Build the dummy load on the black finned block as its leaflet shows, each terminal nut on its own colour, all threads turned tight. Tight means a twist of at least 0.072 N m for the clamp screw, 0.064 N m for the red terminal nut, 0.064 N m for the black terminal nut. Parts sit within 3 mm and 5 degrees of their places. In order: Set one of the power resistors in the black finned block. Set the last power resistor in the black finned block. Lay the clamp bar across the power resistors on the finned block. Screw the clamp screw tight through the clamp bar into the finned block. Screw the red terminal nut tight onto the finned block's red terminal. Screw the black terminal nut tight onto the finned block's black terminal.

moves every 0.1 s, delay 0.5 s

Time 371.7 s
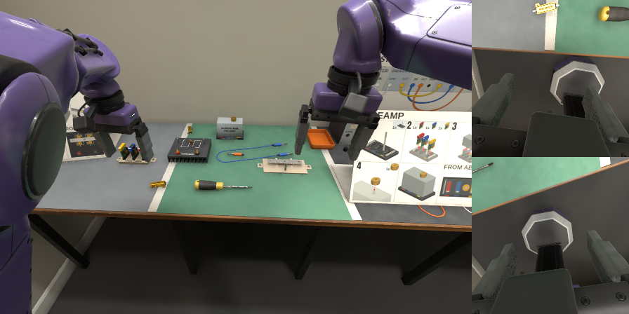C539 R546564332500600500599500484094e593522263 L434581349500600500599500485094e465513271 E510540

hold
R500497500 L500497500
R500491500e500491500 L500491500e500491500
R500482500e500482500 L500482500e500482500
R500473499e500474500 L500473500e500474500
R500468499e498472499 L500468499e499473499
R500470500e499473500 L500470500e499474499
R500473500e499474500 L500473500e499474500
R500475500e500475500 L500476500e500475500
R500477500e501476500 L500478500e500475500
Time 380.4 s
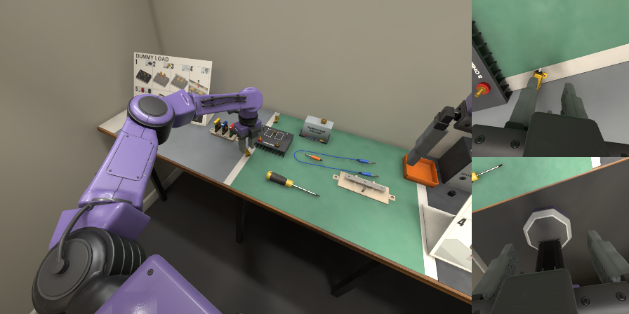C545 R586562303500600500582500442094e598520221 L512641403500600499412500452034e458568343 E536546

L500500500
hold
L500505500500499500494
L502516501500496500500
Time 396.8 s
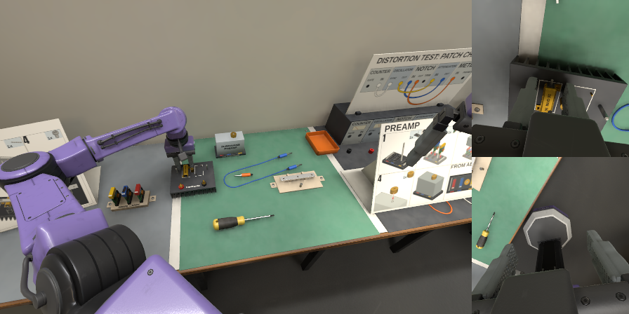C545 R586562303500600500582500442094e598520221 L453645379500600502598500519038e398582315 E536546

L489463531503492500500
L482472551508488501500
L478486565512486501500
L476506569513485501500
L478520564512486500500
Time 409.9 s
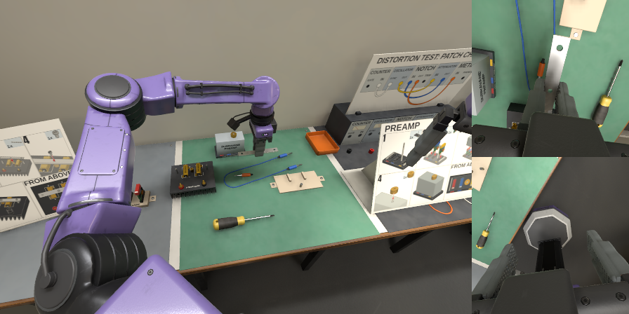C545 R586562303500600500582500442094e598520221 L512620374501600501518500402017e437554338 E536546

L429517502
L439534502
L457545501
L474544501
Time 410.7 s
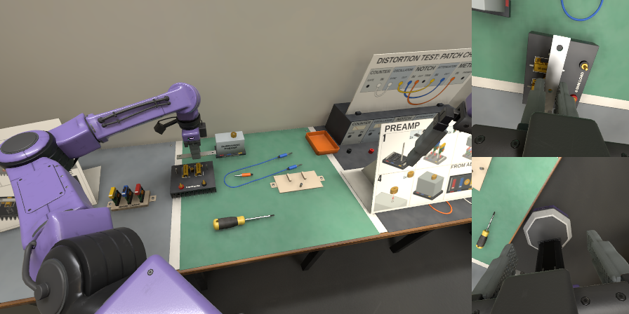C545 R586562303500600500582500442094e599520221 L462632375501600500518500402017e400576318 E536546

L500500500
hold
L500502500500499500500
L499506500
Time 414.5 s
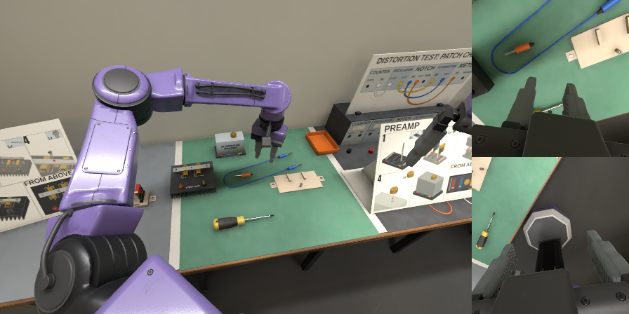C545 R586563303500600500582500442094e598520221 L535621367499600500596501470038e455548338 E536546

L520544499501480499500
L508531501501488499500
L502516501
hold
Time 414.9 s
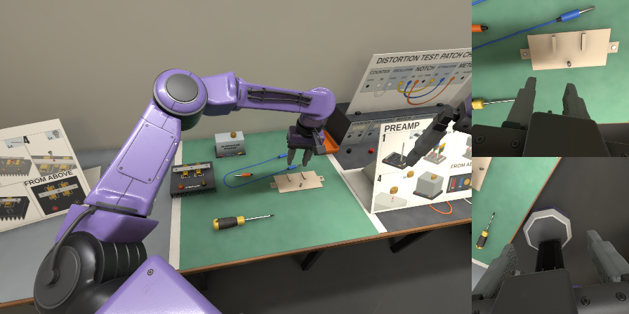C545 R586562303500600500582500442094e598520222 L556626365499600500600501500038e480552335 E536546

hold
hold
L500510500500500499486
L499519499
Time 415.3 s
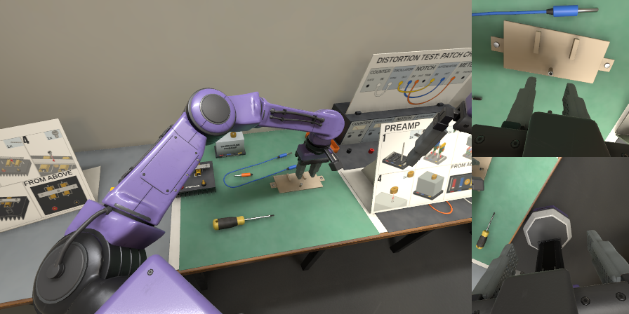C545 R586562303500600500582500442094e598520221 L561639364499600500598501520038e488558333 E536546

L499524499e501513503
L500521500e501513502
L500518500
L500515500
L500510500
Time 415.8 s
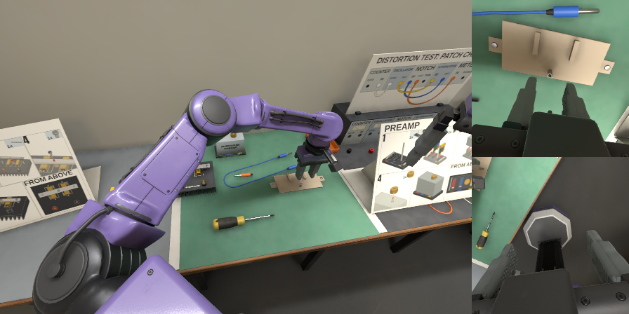C545 R586562303500600500582500442094e598520221 L561642364500600500598500520024e488559334 E536546

L500504500
hold
hold
hold
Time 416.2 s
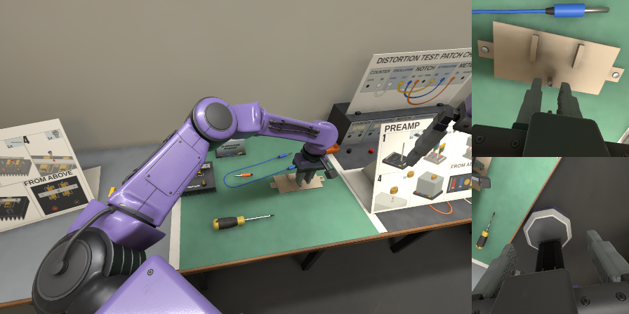C545 R586562303500600500582500442094e598520221 L561648364500600500598500520024e488563334 E536546

L500500500500500500476
hold
hold
hold
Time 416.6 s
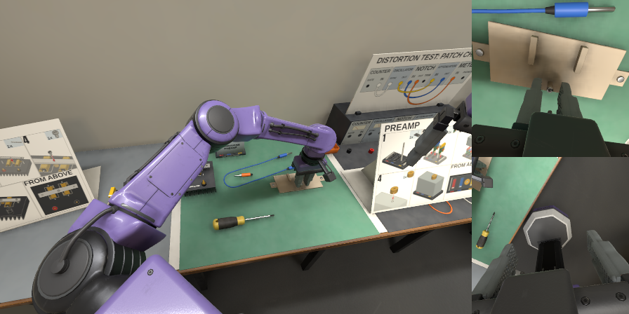C545 R586562303500600500582500442094e598520221 L561650364500600500598500520024e489564334 E536546

hold
Le505493496
L500500499e512484490
Le517479485
Le519479482
Le519482481
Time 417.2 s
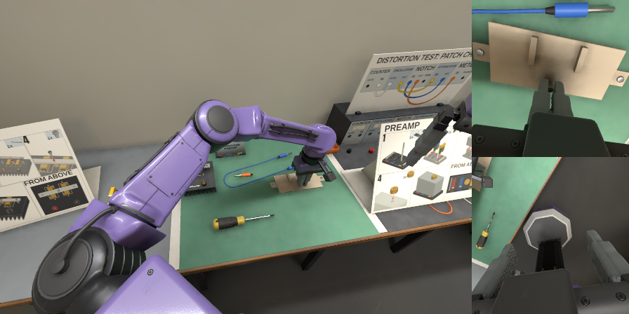C545 R586562303500600500582500442094e598520221 L561650364500600500598500520008e489564334 E536546

Le520485480
Le521488479
Le520490478
Le520492478
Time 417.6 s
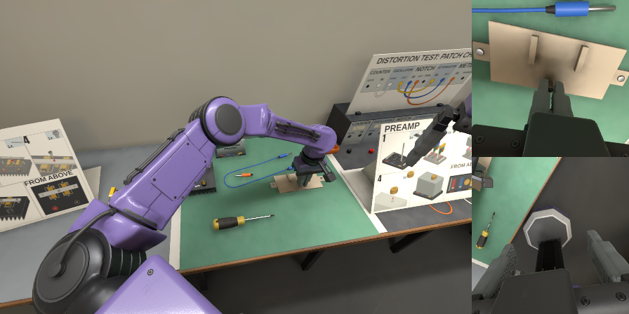C545 R586563303500600500582500442094e598520221 L561650364500600500598500520008e494558330 E536546

L500491501501499500500
L499479501
L498461501500494500500
L495447500499488500500
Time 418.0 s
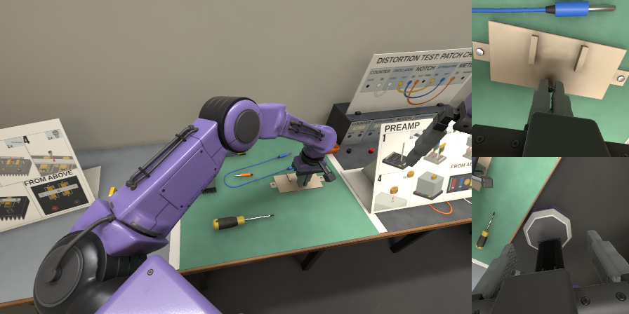C545 R586562303500600500582500442094e598520221 L561650364500600500598500520008e501553323 E536546

L484438501499480500500
L469439503500476500500
L450454505500474501500
L435472508499474501500
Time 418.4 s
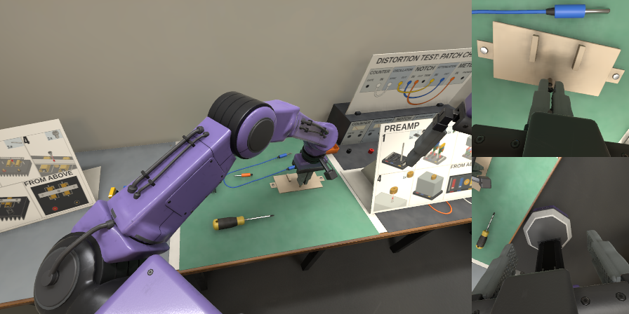C545 R586563303500600500582500442094e598520221 L561642364501600501597499524008e503548318 E536546

L425489509499475501500
L422497510499477501500
L421500509500477501500
L421501509500478501500
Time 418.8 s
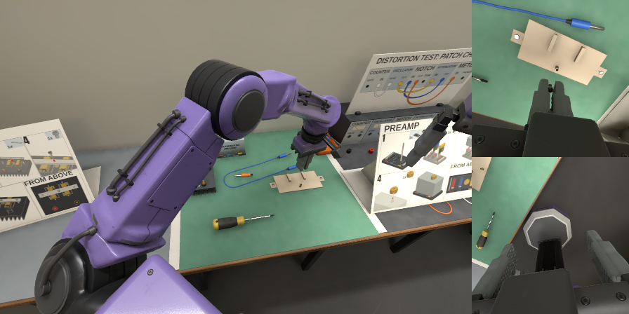C545 R586563303500600500582500442094e598520221 L552623365501600501588499547008e495532313 E536546

L421500509500477501500
L421501509500478501500
L421501509499477500500
L421501509500478500500
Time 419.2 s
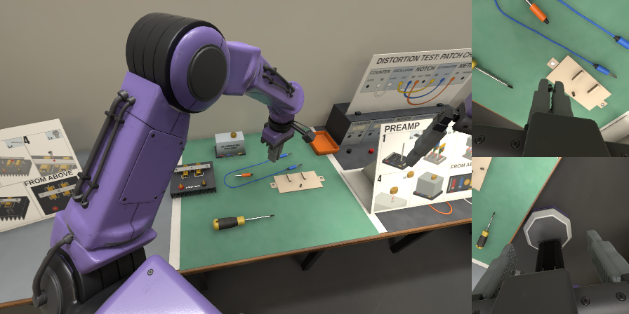C545 R586563303500600500582500442094e599520221 L525621368500600501571499570008e483521310 E536546

L422503509500477501500
L422506508500477501500
L430519507499475501500
L441535507500475501500
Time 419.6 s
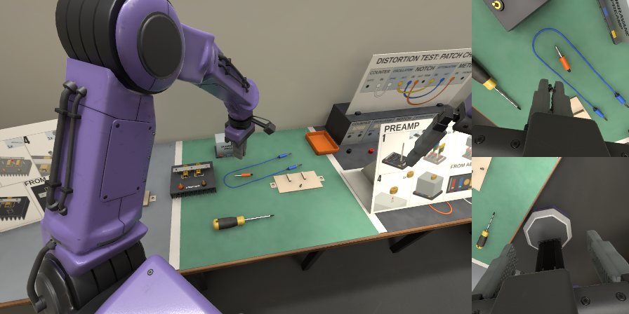C545 R586563303500600500582500442094e598520221 L497621371500600501549499587008e471515308 E536546

L460545505500478501500
L477543503500483501500
L490529501500490501500
hold
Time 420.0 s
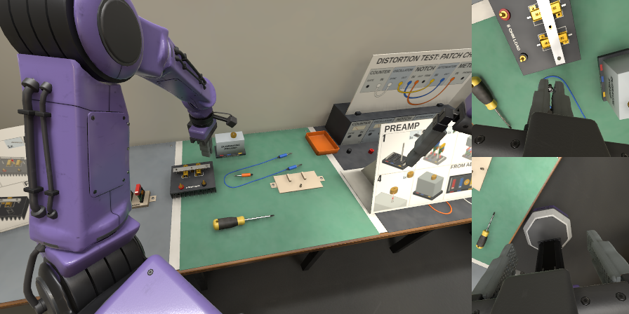C545 R586563303500600500582500442094e598520221 L470623374501600500522499598008e461514310 E536546

hold
hold
hold
L501504501
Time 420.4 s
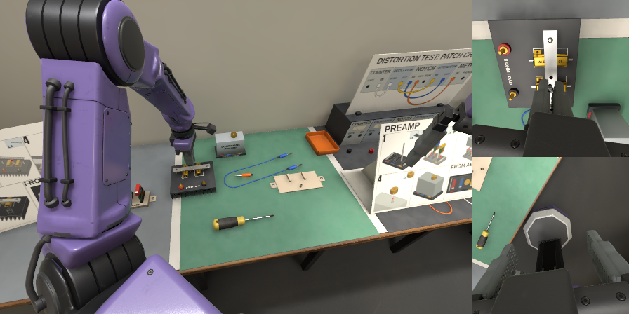C545 R586563303500600500582500442094e599520221 L459637374500600500499500600008e461520317 E536546

L501507501
L501510500
L501510500
L500507500
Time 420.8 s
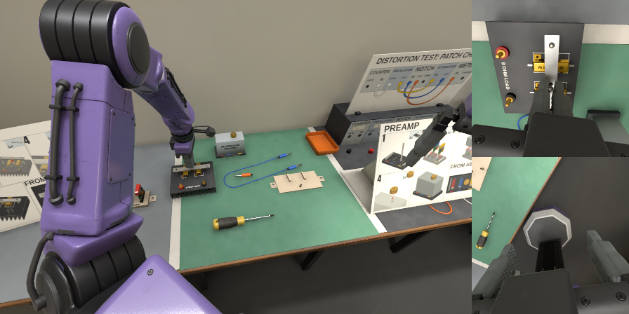C545 R586563303500600500582500442094e598520221 L459638375500600500498500600008e461521318 E536546

hold
hold
hold
L500504500500508500500
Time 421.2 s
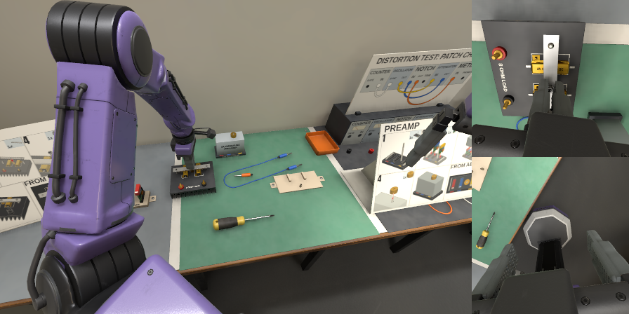C545 R586563303500600500582500442094e598520221 L459641375499600500498500600008e461522320 E536546

L500504500500519500500
L500504500500538500500
L500504500499553500500
L501503501499564500500
L501503501499567499500
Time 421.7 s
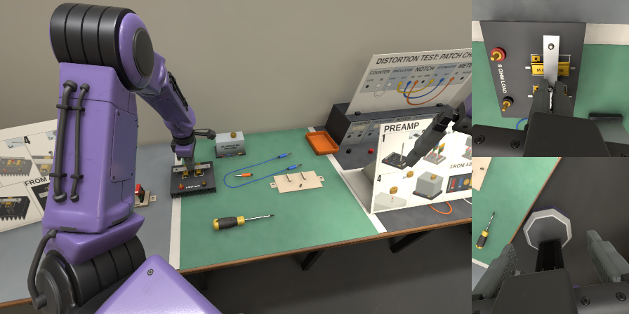C545 R586563303500600500582500442094e598520222 L459641375500600500498500600008e461522321 E536546

L501503501499568499500
L501503500499568499500e462509503
L501503500500568500500
L501503500500568500500
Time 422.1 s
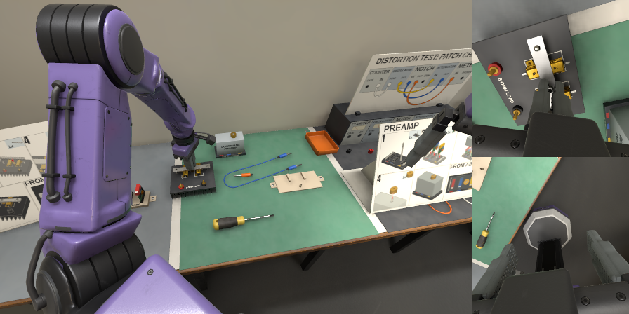C545 R586563303500600500582500442094e598520222 L459641375499600501554500584008e454522321 E536546

L501503500500568500500e463516502
L501503500499568500500
L501503500499568499500
L501502500499568499500
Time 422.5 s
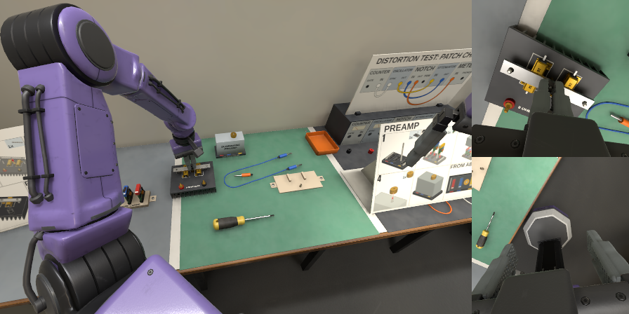C545 R586563303500600500582500442094e598520222 L459641375500600500599500517008e442524321 E536546

L501502500500568499500e464525501
L501502500500568500500
L501502500500568500500e468529500
L501502500500568499500
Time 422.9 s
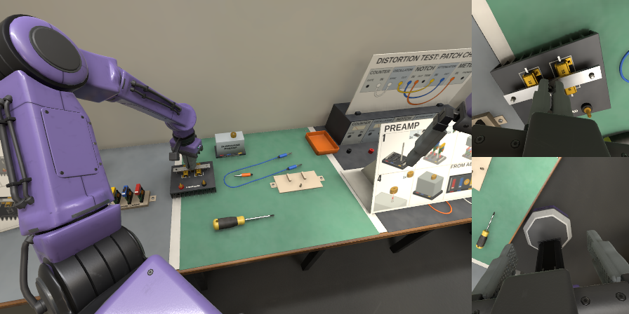C545 R586562303500600500582500442094e598520222 L460641375499600500585501447008e429529321 E536546

L501502500500568499500e482519499
L501502500500568499500e492509500
L501502500500569500500e498502500
L501501500500569500500e500501500
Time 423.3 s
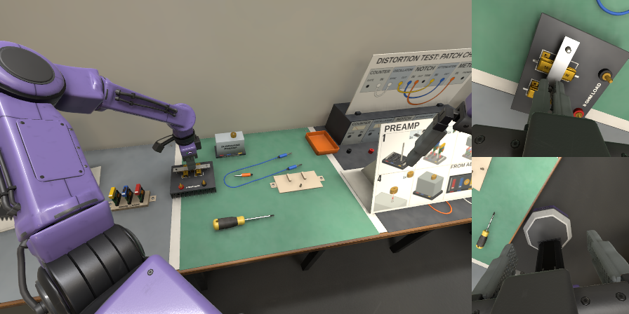C545 R586563303500600500582500442094e599520221 L460641375500600500518500402008e418538321 E536546

L500501500500568500500e501499500
L500501500500568500500e502497500
L500501500500568500500e502498500
L500501500500565500500
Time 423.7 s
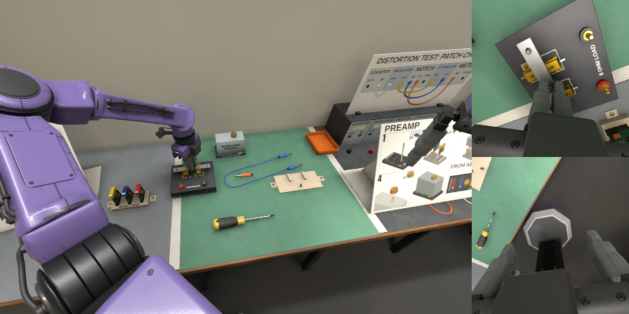C545 R586562303500600500582500442094e599520222 L460641375500600500431500428008e413542320 E536546

L500501500500552500500
L501501500500537500500
L501501500500520500500
hold
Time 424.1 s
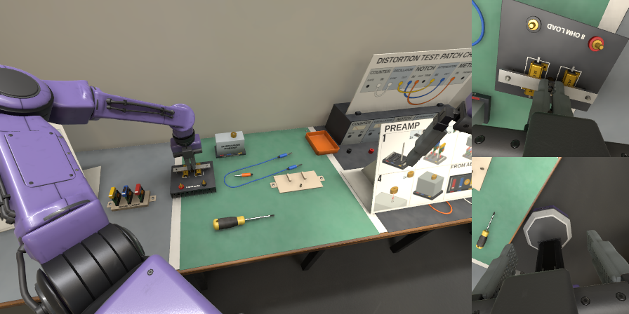C545 R586562303500600500582500442094e598520221 L460641375500600500400500493008e414542320 E536546

hold
hold
hold
L501501500500500499510
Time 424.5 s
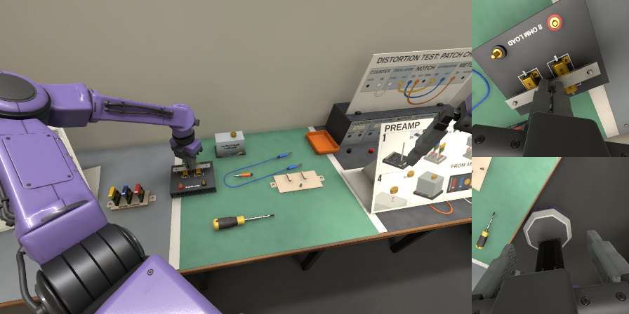C545 R586562303500600500582500442094e599520221 L460640375499600500415499553008e411545320 E536546

hold
hold
L500500500500499500500
L500499500500498500500
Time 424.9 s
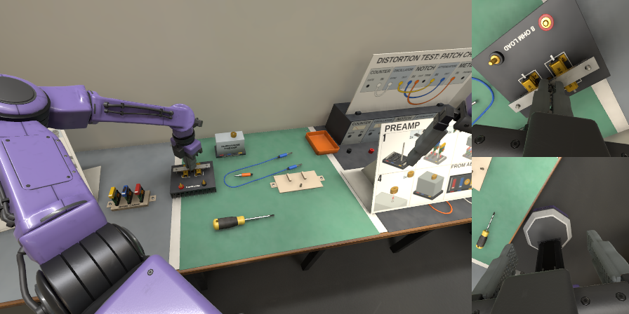C545 R586562303500600500582500442094e598520221 L459640375499600500416499555009e411545320 E536546

L500499500500491500500
L500499500500481500500
L500500500500463500500
L500500500500447500500
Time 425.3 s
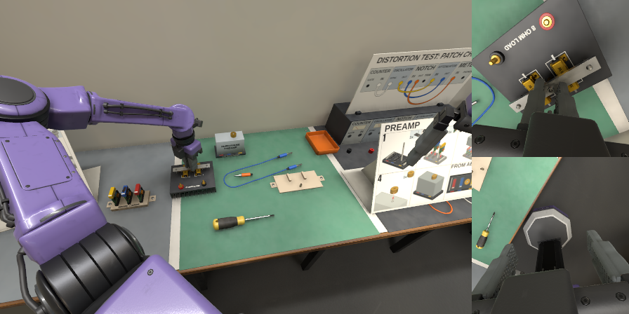C545 R586562303500600500582500442094e598520221 L460641375500600500416500555018e410545320 E536546

L500500500500437500500
L500500500500434500500e528475502
L500500500500433500500
L500500500499433500500
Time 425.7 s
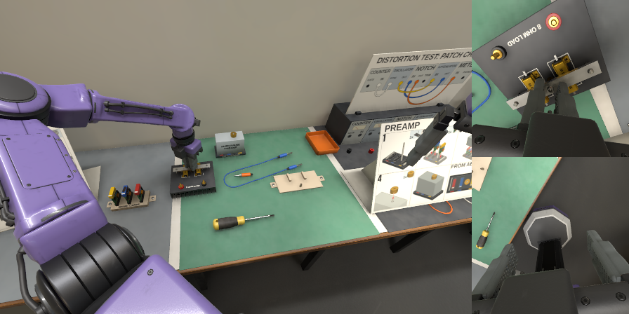C545 R586562303500600500582500442094e598520221 L460641375500600500404500528018e413543320 E536546

L500500501500433500500
L500500501500433500500
L500500500500433500500
L500499500500433500500
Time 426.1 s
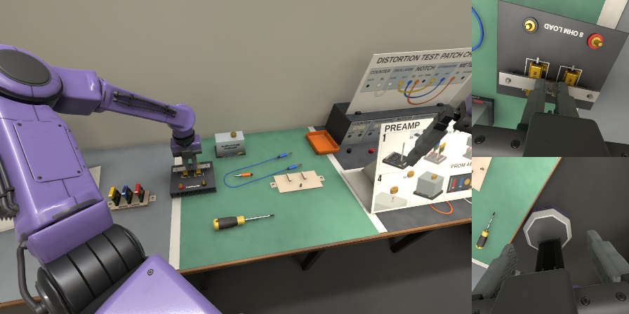C545 R586563303500600500582500442094e598520221 L459641375500600500414500449018e423534321 E536546

L500499500500433500500
L500500500500433500500
L500500499500433500500
L500500500500433500500
